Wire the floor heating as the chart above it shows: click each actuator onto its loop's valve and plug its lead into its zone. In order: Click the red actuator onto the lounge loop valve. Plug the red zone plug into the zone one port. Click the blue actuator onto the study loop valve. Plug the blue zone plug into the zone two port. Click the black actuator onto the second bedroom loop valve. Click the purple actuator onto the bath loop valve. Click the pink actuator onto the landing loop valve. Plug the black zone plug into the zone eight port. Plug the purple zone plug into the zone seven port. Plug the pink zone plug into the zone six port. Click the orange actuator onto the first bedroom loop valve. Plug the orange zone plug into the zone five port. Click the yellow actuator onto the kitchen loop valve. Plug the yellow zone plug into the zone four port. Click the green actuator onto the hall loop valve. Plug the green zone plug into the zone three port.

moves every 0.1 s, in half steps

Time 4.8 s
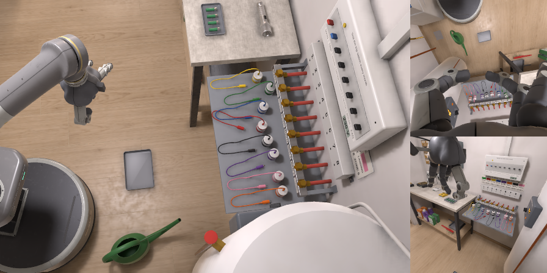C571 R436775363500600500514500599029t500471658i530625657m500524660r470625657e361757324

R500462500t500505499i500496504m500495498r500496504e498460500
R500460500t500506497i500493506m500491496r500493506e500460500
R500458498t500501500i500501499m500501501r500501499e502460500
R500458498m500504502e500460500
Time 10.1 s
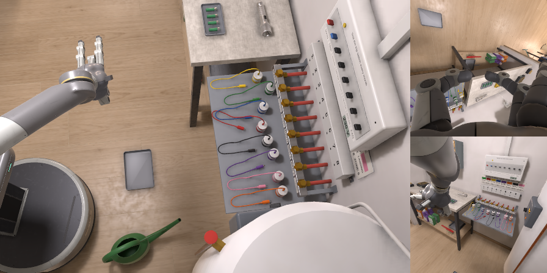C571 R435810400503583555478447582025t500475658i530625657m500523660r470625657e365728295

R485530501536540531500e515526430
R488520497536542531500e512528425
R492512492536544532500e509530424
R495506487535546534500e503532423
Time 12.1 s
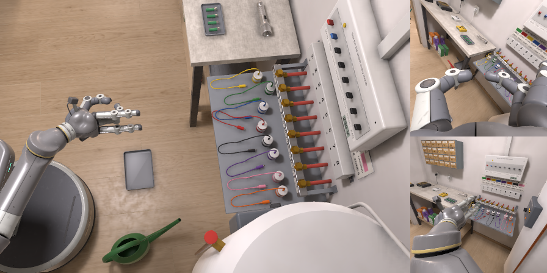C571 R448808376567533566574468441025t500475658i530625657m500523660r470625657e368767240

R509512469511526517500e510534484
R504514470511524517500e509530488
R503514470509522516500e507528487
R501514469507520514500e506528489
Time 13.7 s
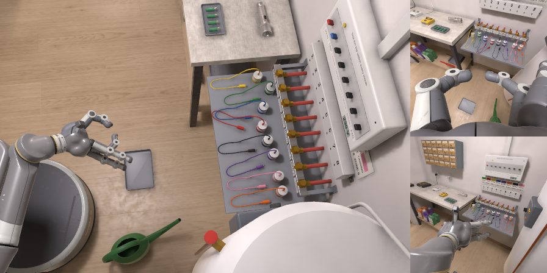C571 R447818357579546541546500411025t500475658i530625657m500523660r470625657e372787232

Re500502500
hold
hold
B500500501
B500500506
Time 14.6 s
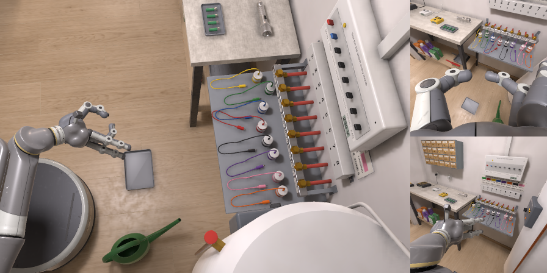C571 R443818366576547546552500415025t500475658i530625657m500523660r470625657e377788236

R499500502 B500500548
B500500555
B500500562
B500500567
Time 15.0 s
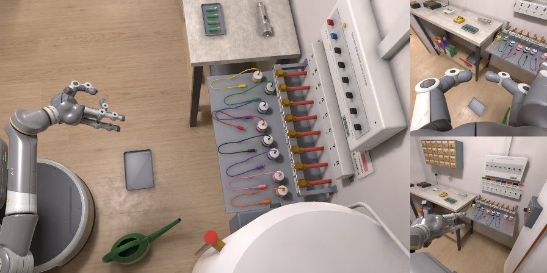C571 R433819388567547558565500424025t500475658i530625657m500523660r470625657e389788249

R499500502 B500500571
B500500575
B500500578
B500500579
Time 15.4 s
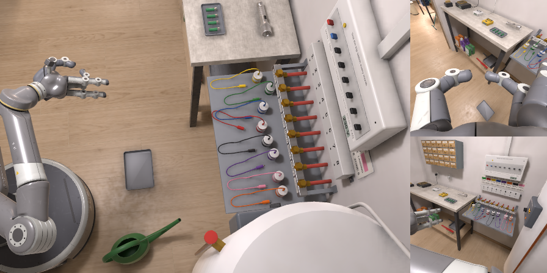C571 R413819415552547572581500441025t500475658i530625657m500523660r470625657e402787270

B500500580
B500500579
B500500577
B500500575
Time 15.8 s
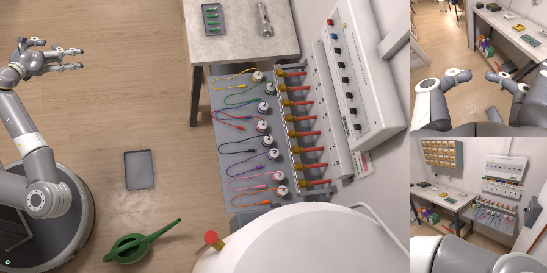C571 R381819439530547583594500466025t500475658i530625657m500523660r470625657e410787294

B500500572
B500500567
B500500561
B500500555
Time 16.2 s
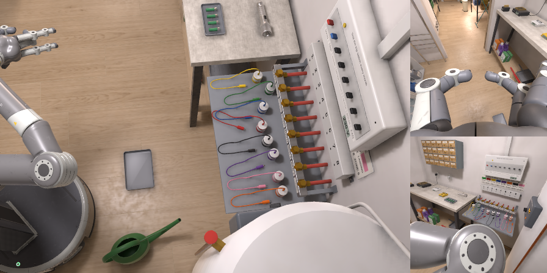C571 R355819451513547587599500485025t500475658i530625657m500523660r470625657e412787315

B500500549
R502500499 B500500541
B500500533
B500500524
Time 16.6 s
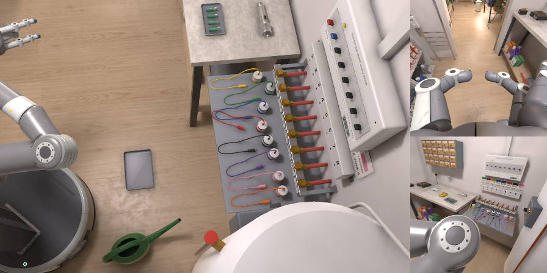C571 R338819456503547588600500497025t500475658i530625657m500523660r470625657e411787329

B500500515
R502500499 B500500506
B500500502
B500500501
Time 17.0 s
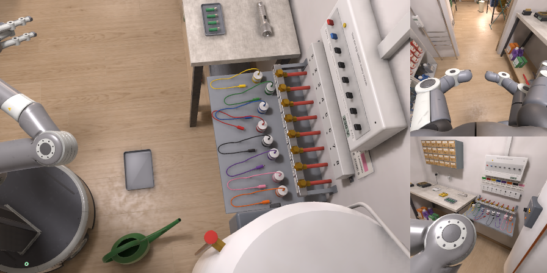C571 R336819456501547588600500499025t500475658i530625657m500523660r470625657e411788332

B500500503
B500500505
B500500507
B500500508
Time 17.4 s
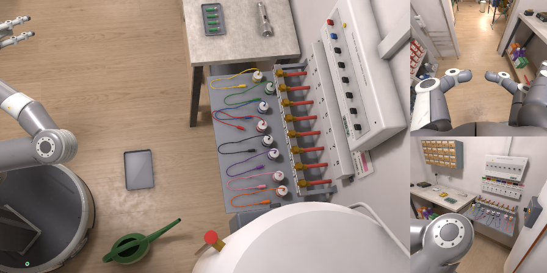C571 R333819456499547588600500501025t500475658i530625657m500523660r470625657e411788333

B500500509
B500500510
B500500512
B500500513
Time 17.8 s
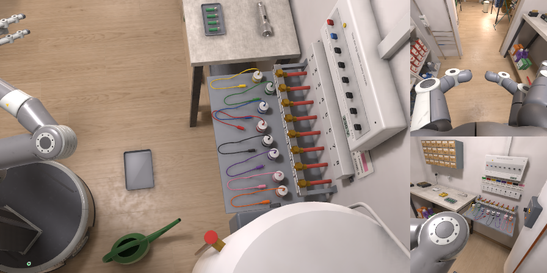C571 R329819457496547588600500504025t500475658i530625657m500523660r470625657e410788336

B500500514
B500500514
B500500515
B500500516
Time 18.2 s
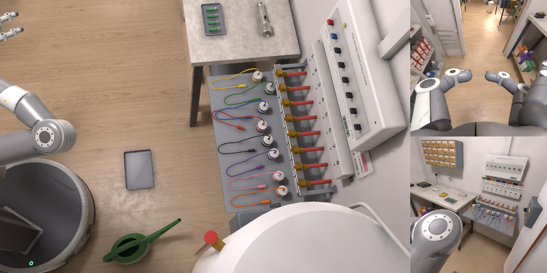C571 R322819458492547588600500509025t500475658i530625657m500523660r470625657e409788341

B500500517
B500500517
B500500517
B500500517
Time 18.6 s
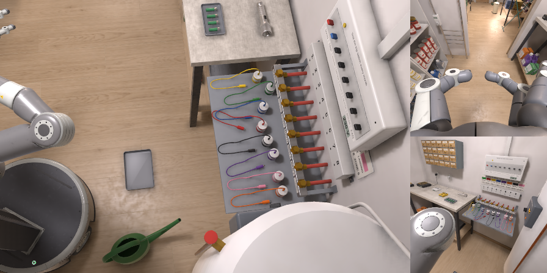C571 R315819458488547588599500514025t500475658i530625657m500523660r470625657e408788346

B500500517
B500500517
B500500517
B500500517
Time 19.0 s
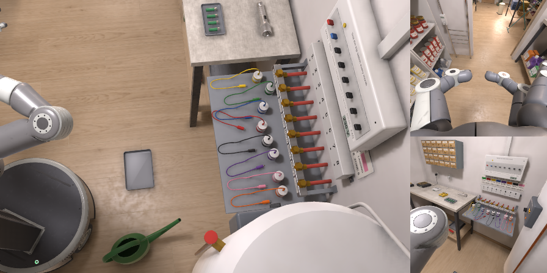C571 R307819459483547587598500519025t500475658i530625657m500523660r470625657e406788351

B500500516
B500500515
B500500514
B500500514
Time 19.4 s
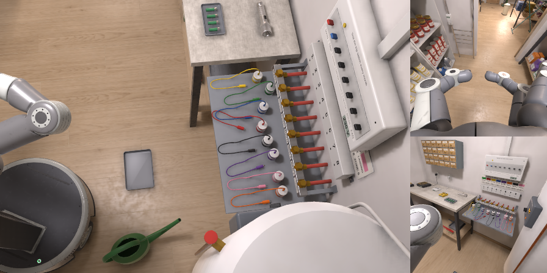C571 R300819458479547586597500524025t500475658i530625657m500523660r470625657e404788356

B500500513
B500500511
B500500510
B500500509
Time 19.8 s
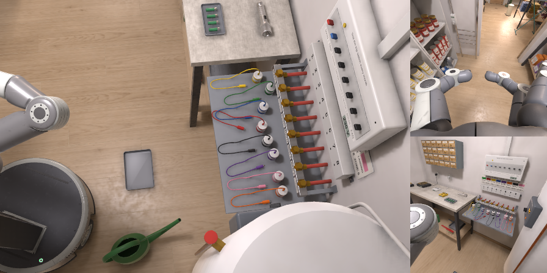C571 R295819458476547585596500527025t500475658i530625657m500523660r470625657e402788359

B500500508
B500500506
B500500505
B500500504
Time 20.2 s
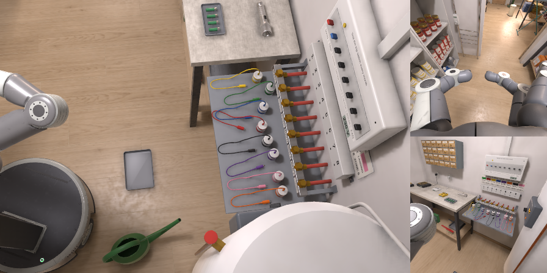C571 R293819458474547585596500529025t500475658i530625657m500523660r470625657e401788361

hold
hold
hold
hold
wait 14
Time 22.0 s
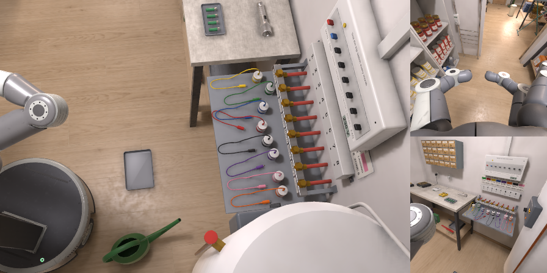C571 R292819458474547585596500529025t500475658i530625657m500523660r470625657e401788361

B502500501
B510500504
B522500510
B534500515
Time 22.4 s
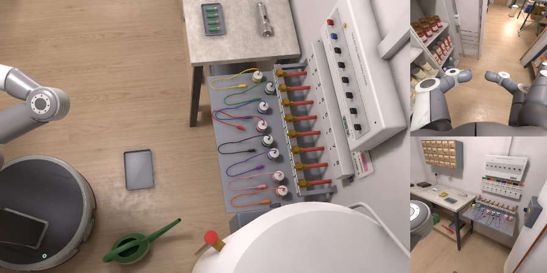C571 R292818463473547584595500531025t500475658i530625657m500523660r470625657e402788367

B544501520
B553501524
B559501526
B561502527
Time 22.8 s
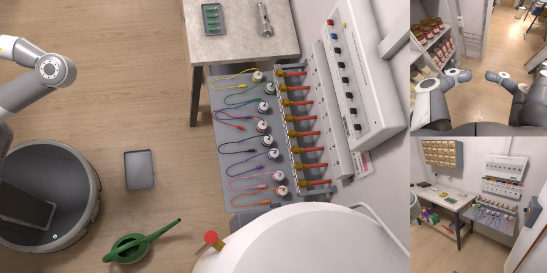C571 R287819485466547582593500538025t500475658i530625657m500523660r470625657e405788395

R498500500 B561502528
B558501524
R500500500 B553501522
B545501521
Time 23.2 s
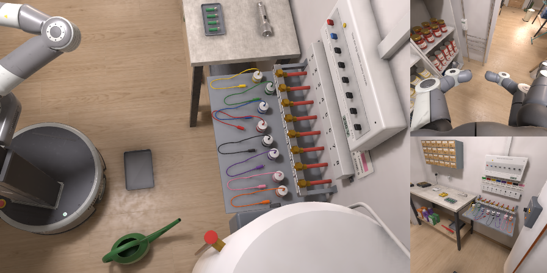C571 R281819507460547579589500545025t500475658i530625657m500523660r470625657e405787427

B535501516
R500498498 B523500509
B511500503
B507500501
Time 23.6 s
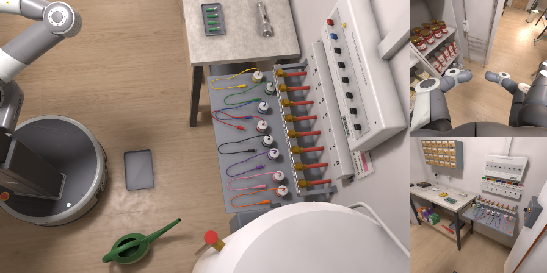C571 R279819515458547578588500547025t500475658i530625657m500523660r470625657e405787441

B516500501
B530500501
B543500501
B552500501
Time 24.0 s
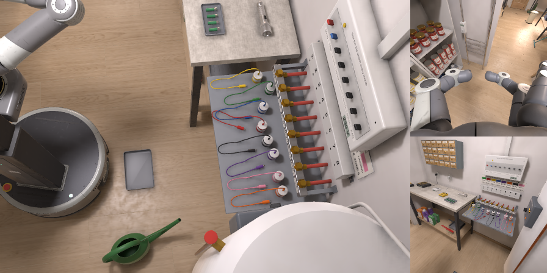C571 R280818529458547578588500547025t500475658i530625657m500523660r470625657e406787453

B558500501
B559500501
B557500501
B551500501
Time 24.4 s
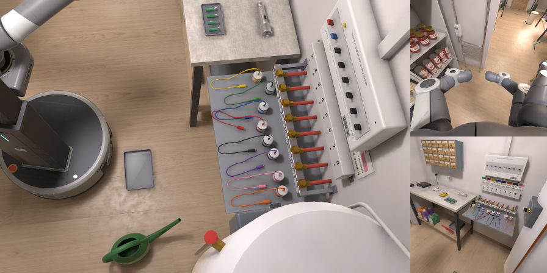C571 R283819555458547578588500548025t500475658i530625657m500523660r470625657e409788479

B542500501
B530500501
B517500501
B506500499
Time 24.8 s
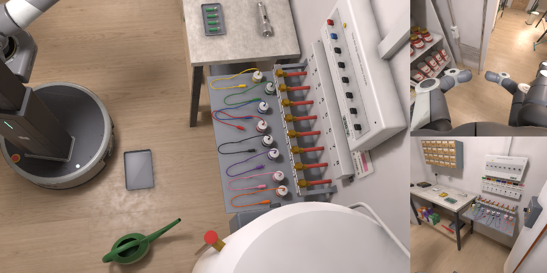C571 R284819566457547577588500548025t500475658i530625657m500523660r470625657e410788493

B503500494
B507500486
B513500478
R502502502 B518500470
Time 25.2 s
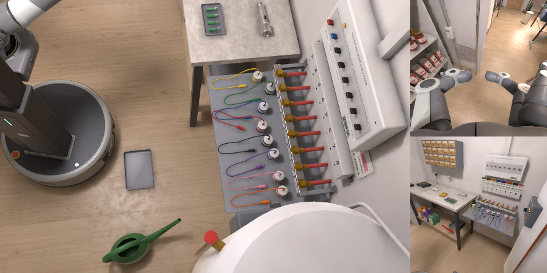C571 R291819572462547580590500543025t500475658i530625657m500523660r470625657e413787493

R502500500 B523500463
B526499456
B530499449
R502500500 B534499444
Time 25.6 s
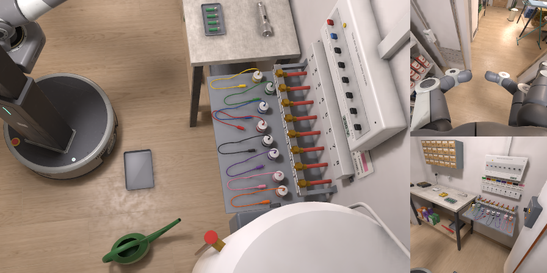C571 R314819588473547584595500530025t500475658i530625657m500523660r470625657e423788493

B537498439
B540498433
B542497430
R502500500 B544497426
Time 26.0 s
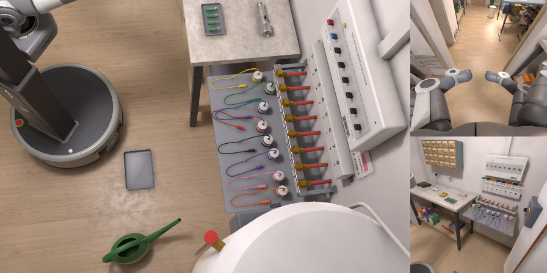C571 R352819605492547588600500510025t500475658i530625657m500523660r470625657e438788490

B547497424
B548497422
B548496419
B549496418
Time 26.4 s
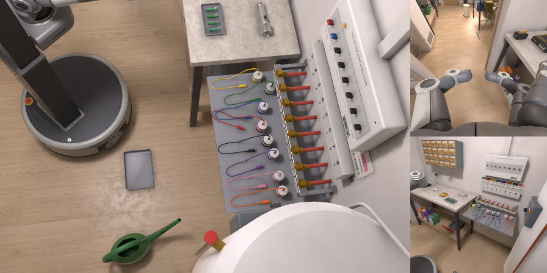C571 R400819615513547587599500485025t500475658i530625657m500523660r470625657e454788482

B549496420
B549496421
B548496422
B547496425
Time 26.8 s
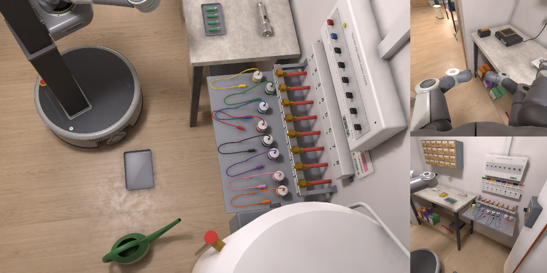C571 R449819613534547581592500461025t500475658i530625657m500523660r470625657e469788470

B545496427
B543497431
B540497436
B538497439
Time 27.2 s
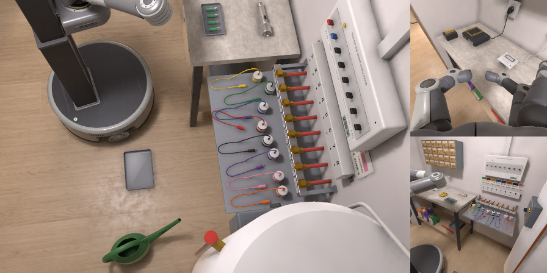C571 R490819601551547572582500442025t500475658i530625657m500523660r470625657e479788457

B534498444
B531498451
B527498456
R497500501 B523498463
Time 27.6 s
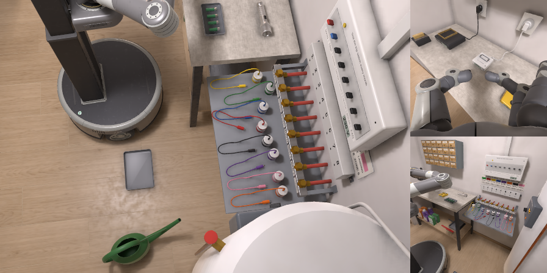C571 R517819588561547564572500430025t500475658i530625657m500523660r470625657e484788447

B518499471
B514499478
R497498501 B510499484
R499498502 B505499491
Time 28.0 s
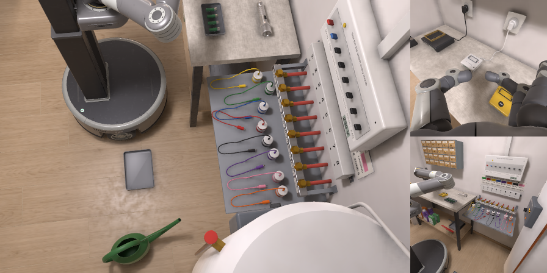C571 R527819582565547560568500426025t500475658i530625657m500523660r470625657e487788442

B501499493
B501499487
B503499476
R504502497 B505499465
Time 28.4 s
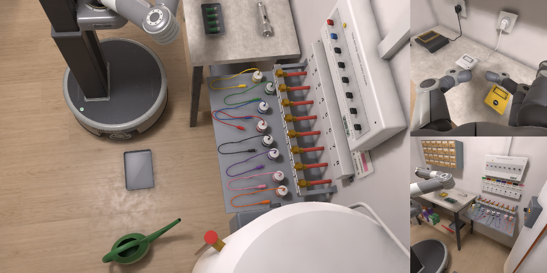C571 R532819576568547556564500423025t500475658i530625657m500523660r470625657e485787439

B507499456
B509499448
R501500498 B510499442
B510498436
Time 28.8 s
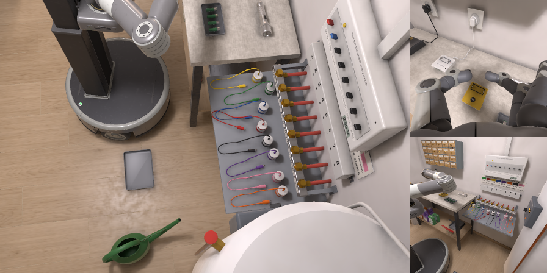C571 R546819553577547544549500413025t500475658i530625657m500523660r470625657e477787427

R501498498 B511498430
B512498427
R500500498 B512498427
B511498427
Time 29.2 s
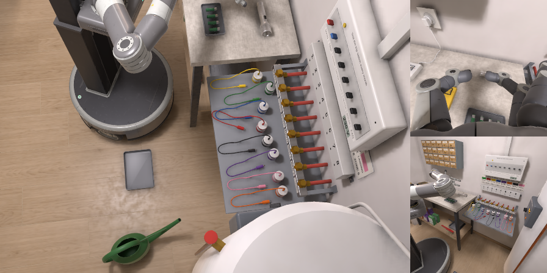C571 R559819519585547525528500404025t500475658i530625657m500523660r470625657e463788412

B511498428
B511498431
B510498437
B508498444
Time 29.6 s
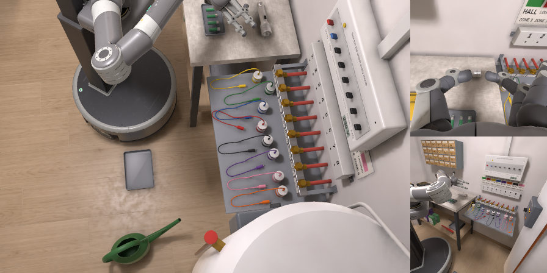C571 R564819486588547507508500400025t500475658i530625657m500523660r470625657e447788402

B507498451
R500500502 B505498460
R500500502 B504498470
B502498480
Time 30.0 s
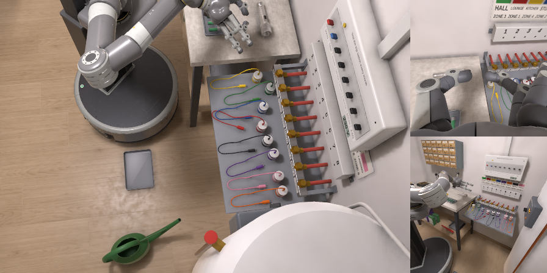C571 R563819470588547497497500400025t500475658i530625657m500523660r470625657e437788398

B500498491
R501500504
hold
hold
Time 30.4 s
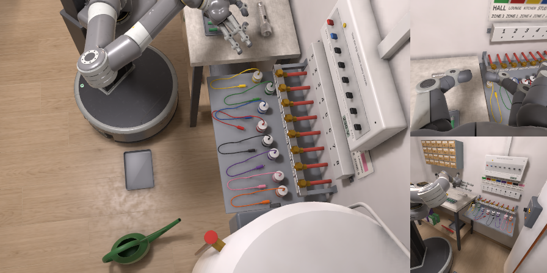C571 R563819470588547497496500400025t500475658i530625657m500523660r470625657e436787398

hold
hold
hold
hold
B500500498
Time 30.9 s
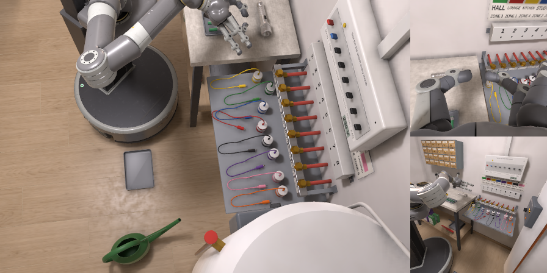C571 R563819469588547496496500400025t500475658i530625657m500523660r470625657e436787398

B501500490
B502500478
R499500498 B504500468
R499500498 B505500459
